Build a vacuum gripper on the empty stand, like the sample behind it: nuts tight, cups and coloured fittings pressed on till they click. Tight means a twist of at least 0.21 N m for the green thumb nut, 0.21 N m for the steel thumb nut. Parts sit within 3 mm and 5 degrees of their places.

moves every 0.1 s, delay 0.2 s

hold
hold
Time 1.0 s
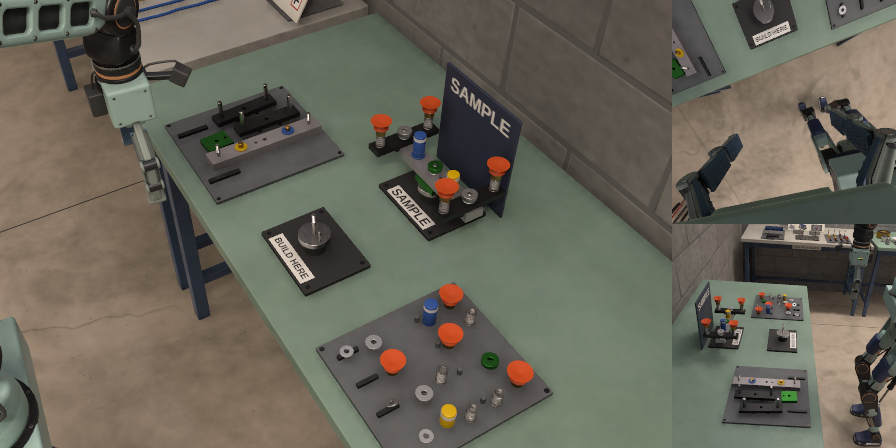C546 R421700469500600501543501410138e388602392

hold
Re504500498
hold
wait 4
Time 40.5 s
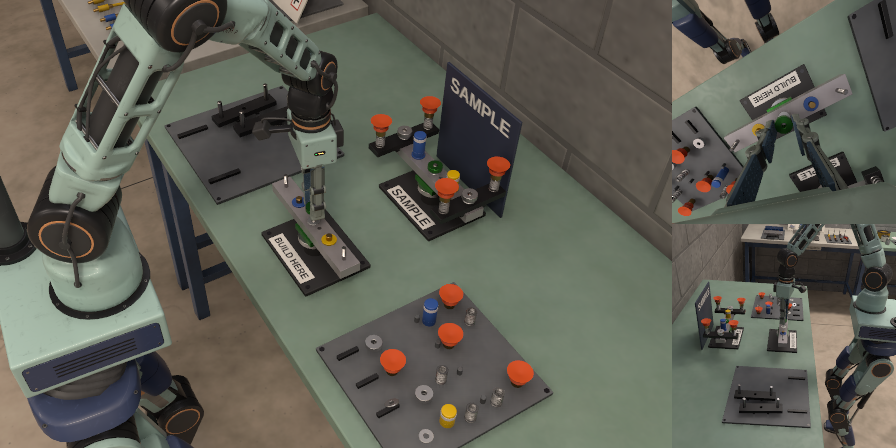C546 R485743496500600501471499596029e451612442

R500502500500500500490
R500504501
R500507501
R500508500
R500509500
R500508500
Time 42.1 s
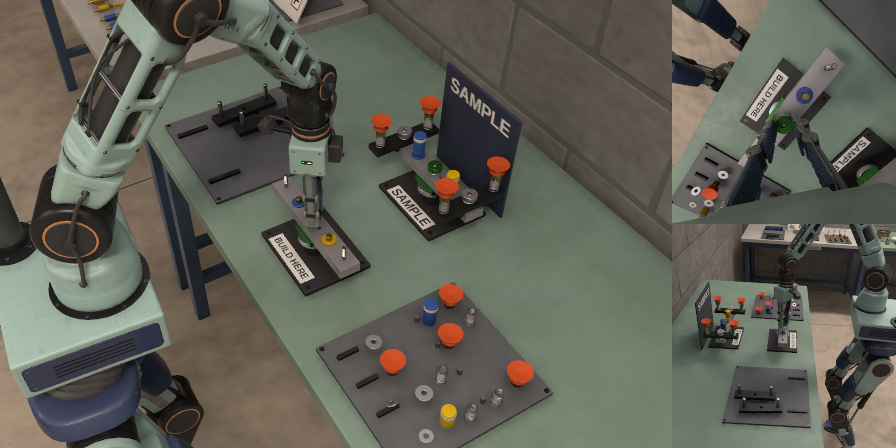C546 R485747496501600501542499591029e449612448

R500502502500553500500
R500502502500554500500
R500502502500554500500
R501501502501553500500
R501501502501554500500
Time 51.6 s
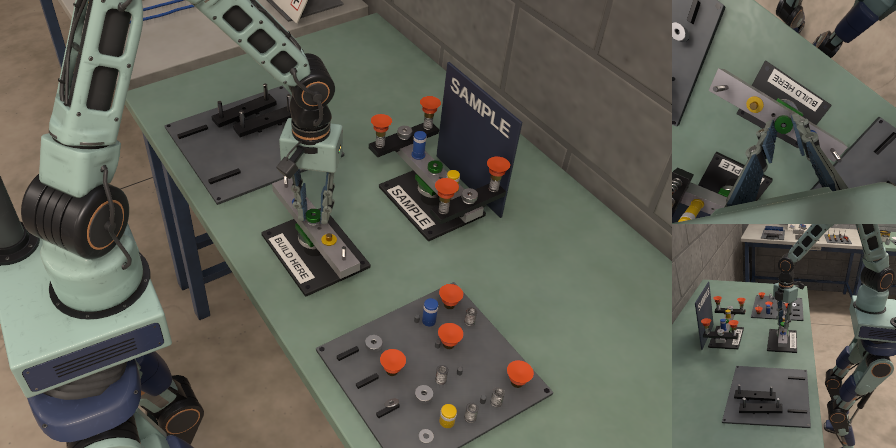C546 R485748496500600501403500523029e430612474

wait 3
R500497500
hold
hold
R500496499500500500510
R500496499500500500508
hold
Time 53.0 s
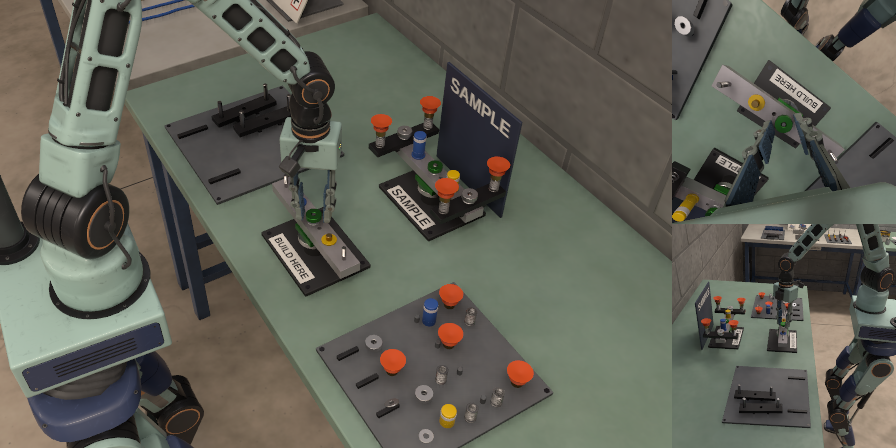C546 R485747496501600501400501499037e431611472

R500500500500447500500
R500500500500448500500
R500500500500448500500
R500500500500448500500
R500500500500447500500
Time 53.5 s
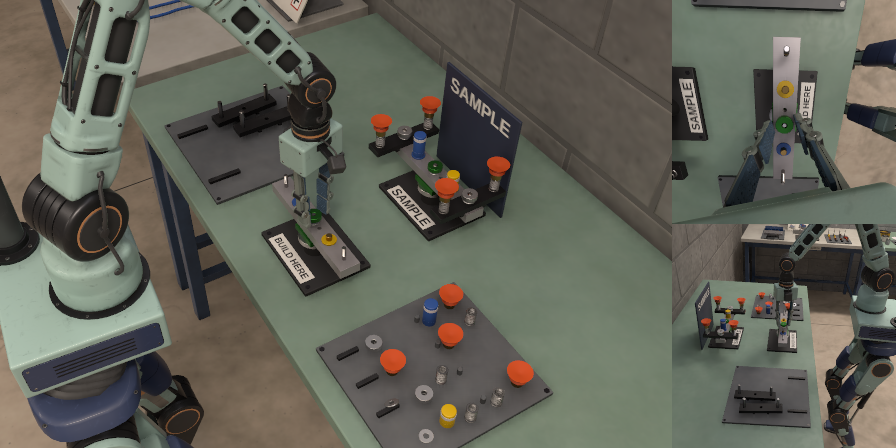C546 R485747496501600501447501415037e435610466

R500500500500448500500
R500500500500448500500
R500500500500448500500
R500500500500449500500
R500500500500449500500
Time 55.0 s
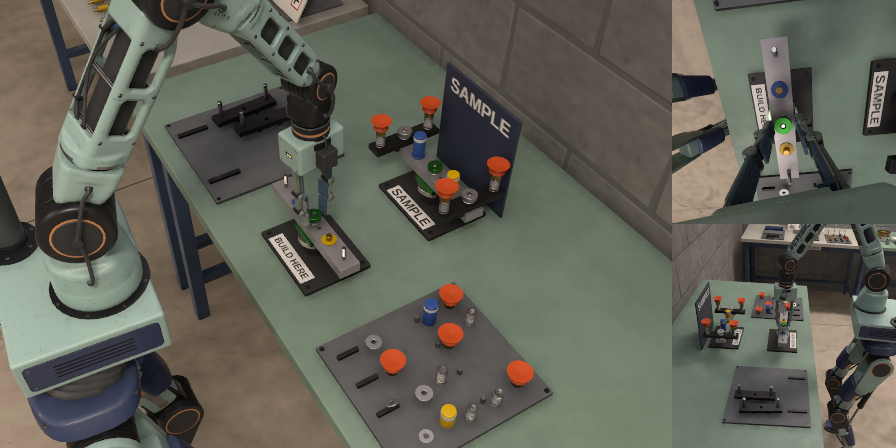C546 R485747496501600501554499584037e448612450

R500500500500447500500
R500500500500448500500
R500501500500460500500
R500500500500482500500
hold
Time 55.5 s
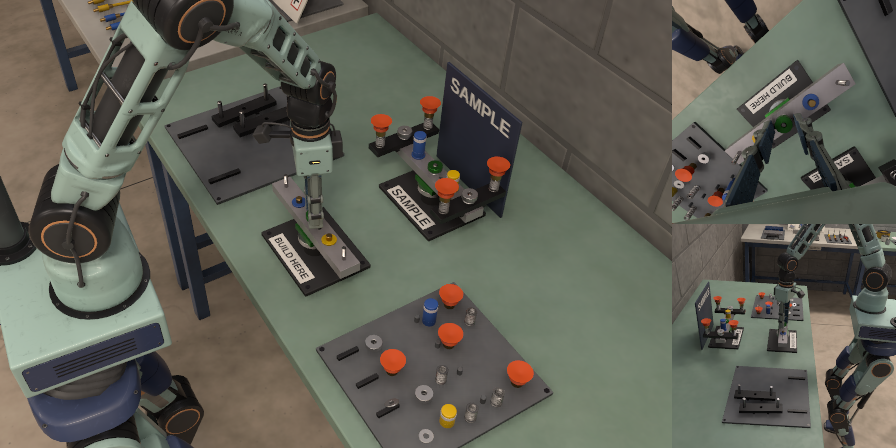C546 R485747496501600501471500596037e453614444

R500500500
R501500500500501500481
hold
hold
hold
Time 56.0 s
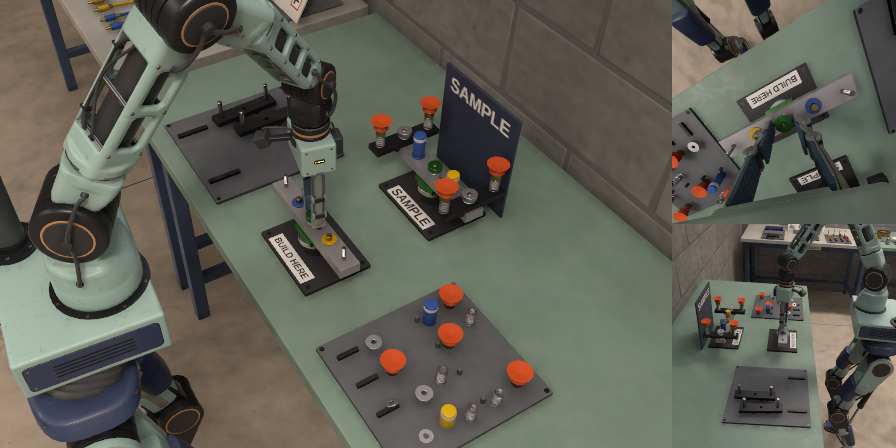C546 R485747496501600501471500596030e453614443

hold
hold
R499501500500512500500
R499501500500533500500
R499501500500548500500
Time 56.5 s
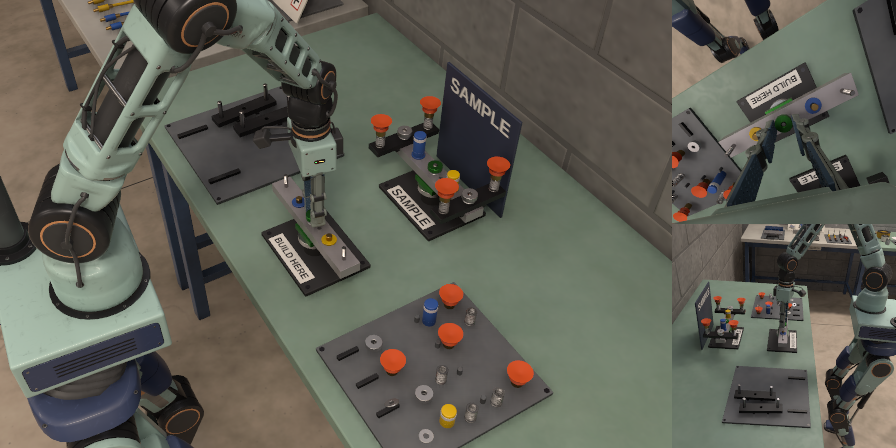C546 R485747496501600501484499599029e453613444

R499501500500553500500
R499500501501552500500
R499500501501552500500
R499500502501552500500
R499500502500553500500
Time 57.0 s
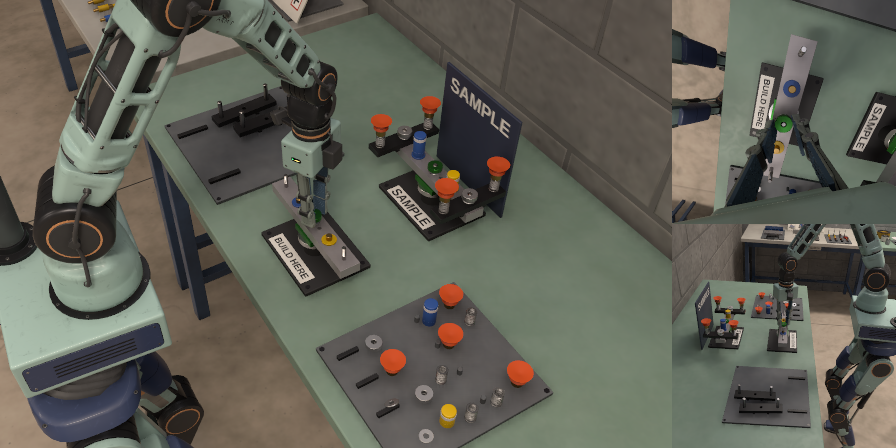C546 R485747496501600501574499567029e448611450

R500500502500552500500
R500500502501553500500
R500500502501553500500
R500500503500552500500
R501500503500553500500
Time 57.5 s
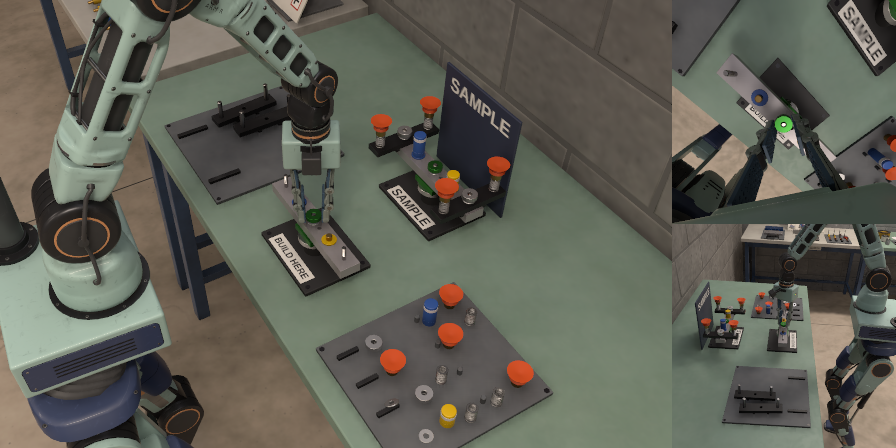C546 R484747496500600501596500473029e443610456

R501500503501553499500
R501500502501552499500
R502500502500553499500
R502500502500552500500
R502500502500552500500
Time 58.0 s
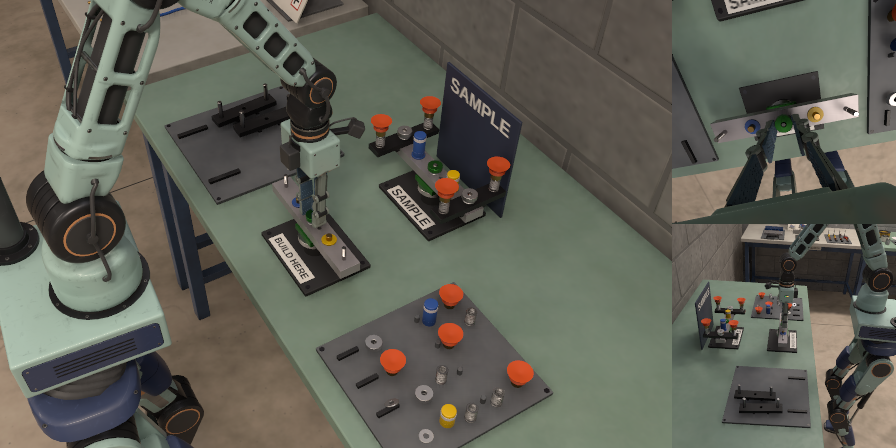C546 R484747496500600501538501407029e439610461

R502500501500554499500
R502500501500553499500
R502500501500552499500
R502500500500554500500
R502499500500553500500
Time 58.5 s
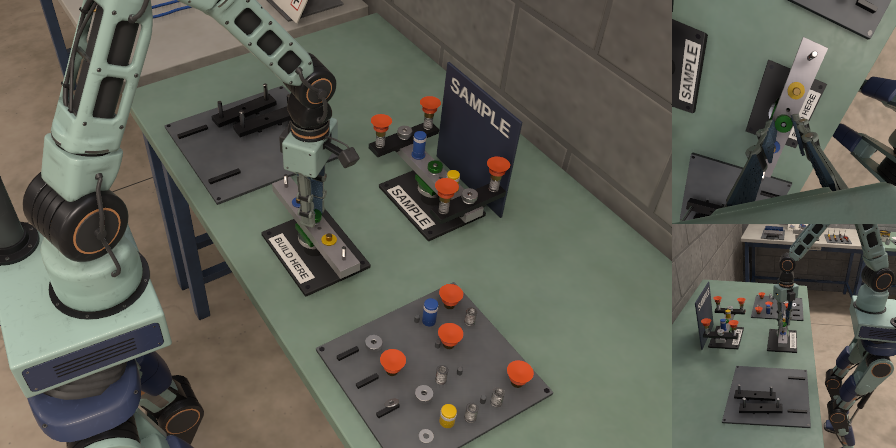C546 R484747496500600501443501418029e435610466

R501499500499553500500
R501499500499552500500
R501499500500553500500
R501499499500541500500
R500499499499519500500
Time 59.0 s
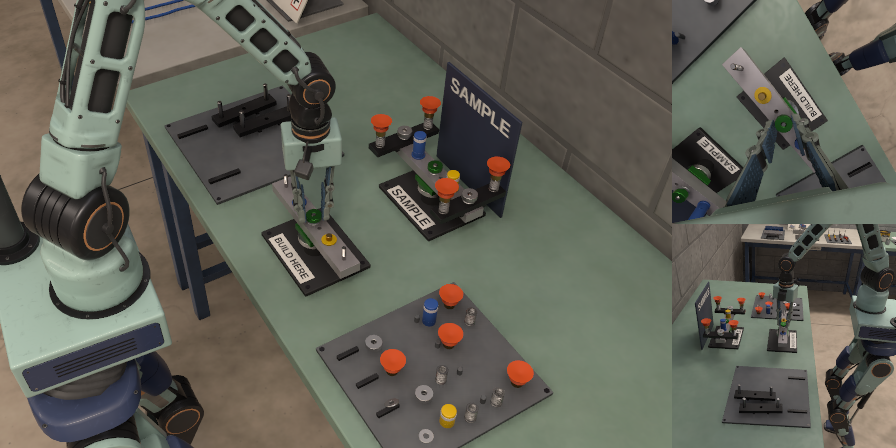C546 R485747496500600501400500505029e431611472

hold
R500499499500500500500
hold
hold
R500499500500500500510
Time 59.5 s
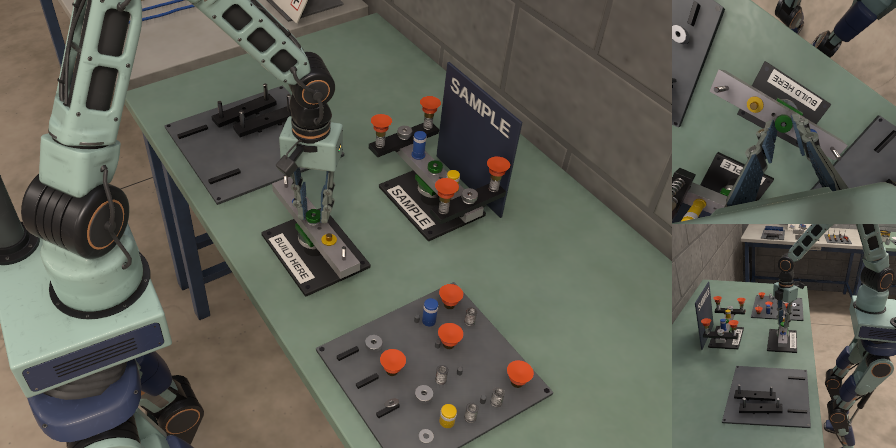C546 R485747496500600501403500522029e430612473

R500499500500500500508
hold
hold
R500500500500488500500
R500500500500466500500
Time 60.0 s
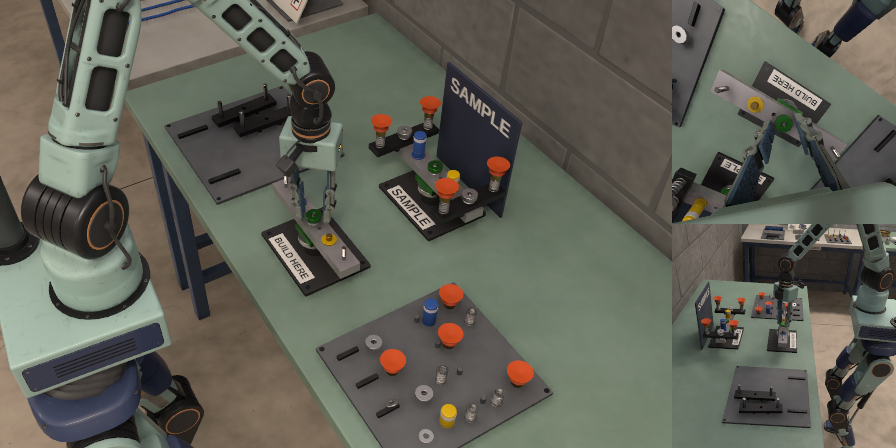C546 R485747496501600501403500523037e430612473

R500500500500452500500
R500501499500448500500
R499500500500448500500
R499500500500447500500
R500500500500447500500
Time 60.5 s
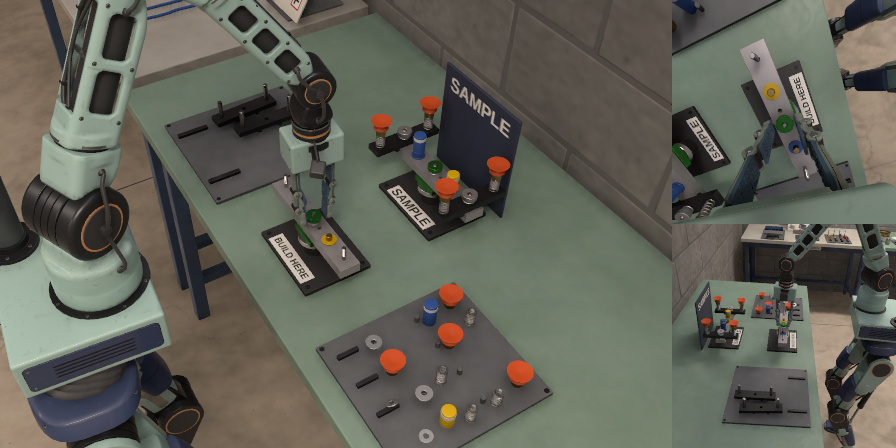C546 R485747496500600501418501442037e434611468

R500500500500448500500
R501500500500448500500
R500500500500448500500
R500500500500448500500
R500500500500447500500
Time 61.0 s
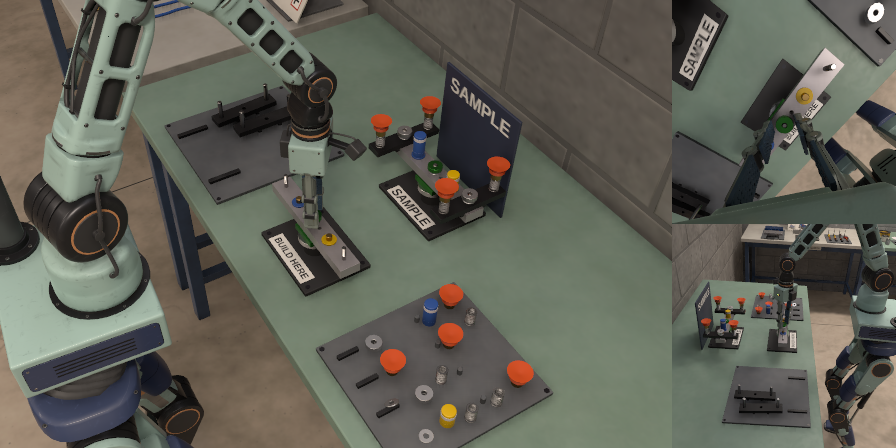C546 R485747496501600501515501401037e438610463

R500500500500447500500
R500500500500447500500
R500500500500447500500
R500500499500447500500
R500500499500448500500
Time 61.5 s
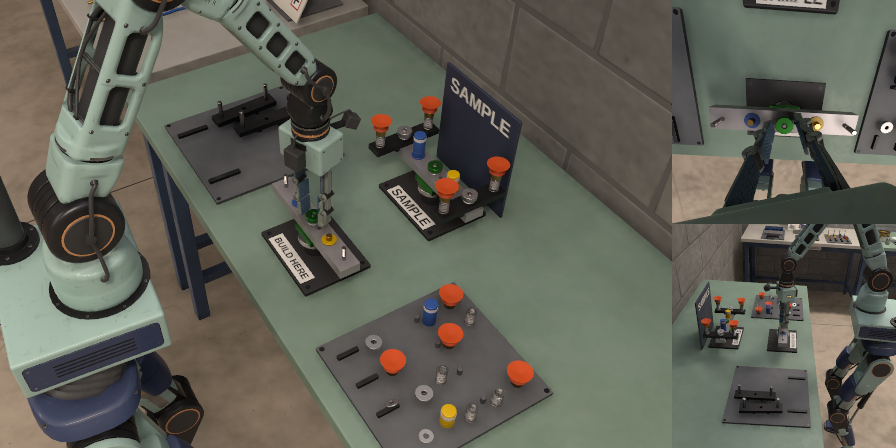C546 R485747496501600501592500460037e442610458

R500500500500447500500
R500500500500448500500
R500500500500448500500
R500500500500448500500
R501500500500447500500
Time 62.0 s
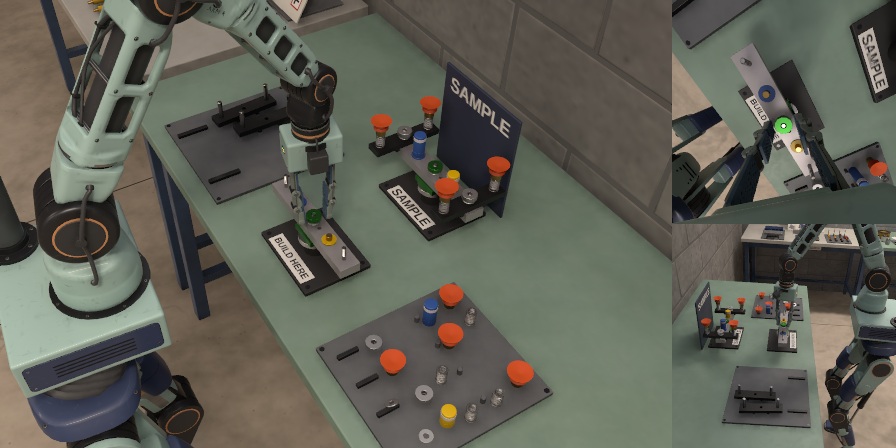C546 R485747496501600501588499547037e446611452

R501500500500447500500
R500501500500448500500
R500500500500447500500
R500500500500447500500
R500500500500460500500
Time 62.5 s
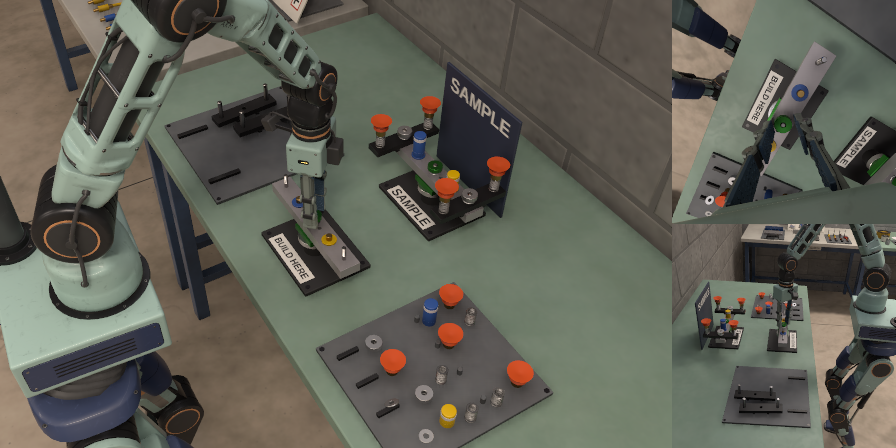C546 R485747496500600501507499600037e451613446

R500500500500482500500
hold
hold
R500500500500500500481
hold
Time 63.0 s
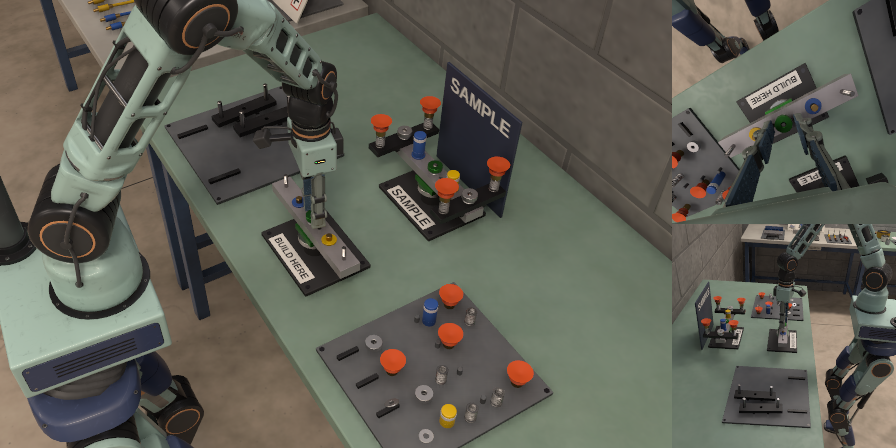C546 R485747496500600501470499595037e453614443

hold
hold
hold
hold
R500500500500512500500
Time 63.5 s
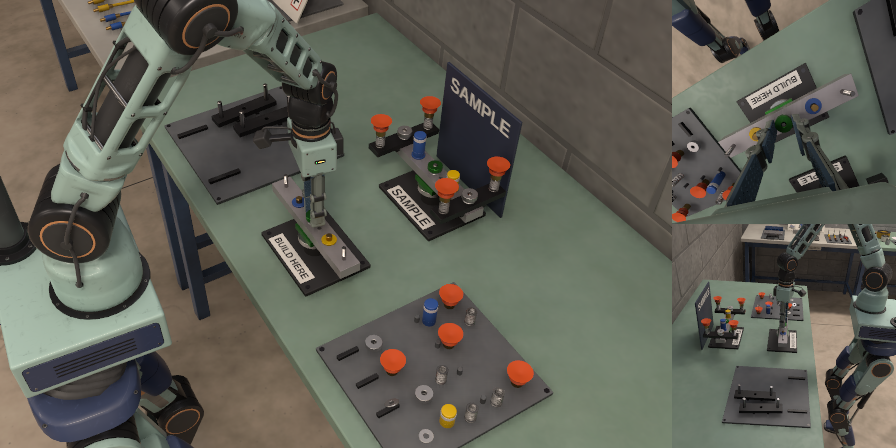C546 R485747496500600501470499595029e453614443

R500500500500534500500
R500500500500548500500
R499500501500552500500
R499500501500553500500
R499500501500553500500
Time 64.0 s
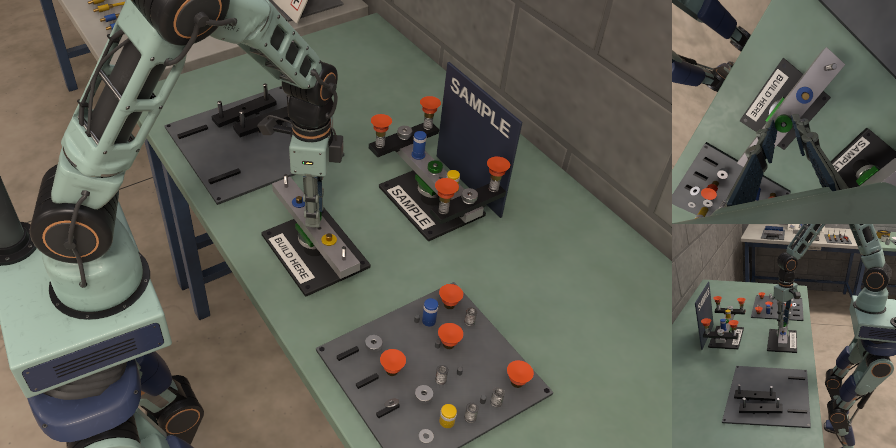C546 R485747496500600501532499595029e450612447

R500500501500553500500
R500500502500552500500
R500500502500552500500
R500500502500551500500
R500500502500552500500
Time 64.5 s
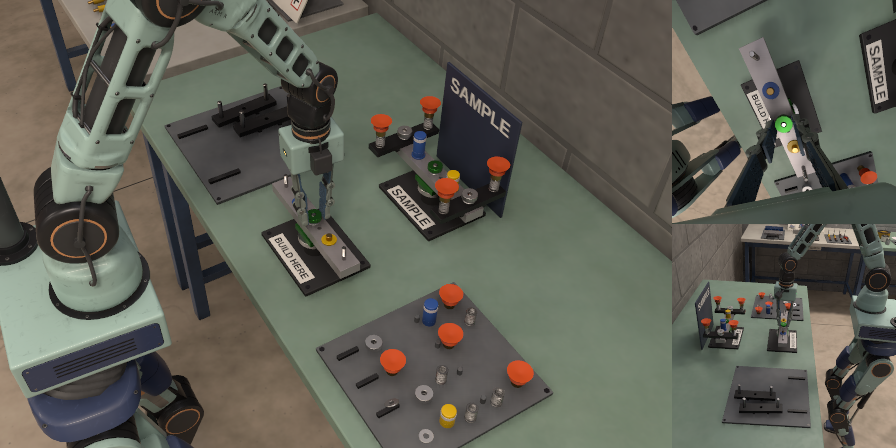C546 R485747496500600501599500513029e445611454

R500500502500553500500
R501500502500552500500
R501500502501553500500
R501500502501553499500
R501500502500552499500
